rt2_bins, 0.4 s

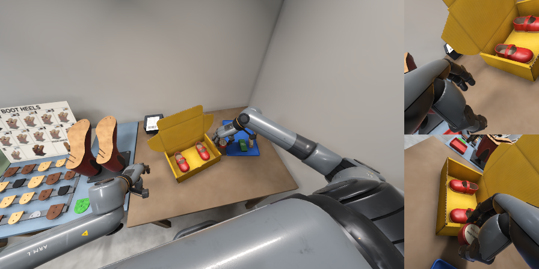R 480 -250 118, 0 -1 -100, 30 96 -1, 40, tips 16 17 124, 26 72 125, 6 75 125, -14 66 121. L 391 155 138, 0 1 -100, -98 21 0, 62, tips 17 -8 123, 27 -86 124, 6 -86 125, -16 -87 121. Base. Head -17 52. Camera 122 -23 714, 59 -18 -78, -30 -95 0

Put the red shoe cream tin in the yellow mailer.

0 117 183 129 129 130 205 188 128 128 128 128 128 128 128 128 128 128 128 128 128 128 128 128 128 128 91 128 128 128 128 128 128 128 128 128 128 128 128 128 128 128 128 128
